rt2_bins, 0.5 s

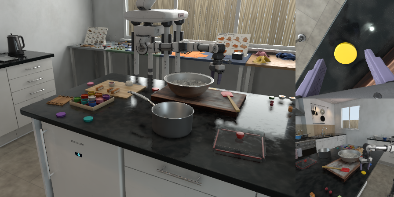R 417 667 65, 1 0 -100, 66 75 0, 66. Base. Camera 2058 1049 557, -82 -45 -36, -49 87 0

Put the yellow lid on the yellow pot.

0 135 122 102 128 128 128 101 128 128 128
